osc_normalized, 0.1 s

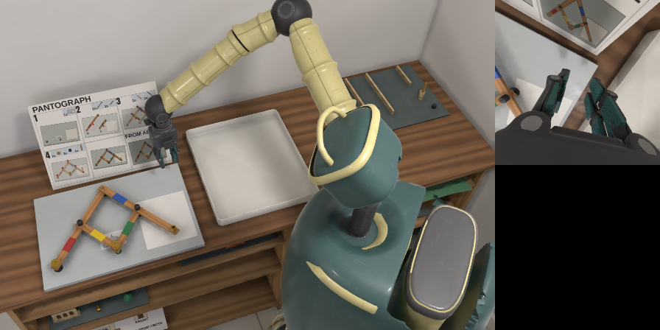R 739 -257 111, 0 0 -100, -58 -81 0, 38. Base. Camera 9 669 1497, 26 -57 -78, -90 -43 1

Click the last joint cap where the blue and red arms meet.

[0.001, -0.002, -0.002, 0.000, 0.000, 0.000, 0.32, 0.000, 0.000, -0.088]
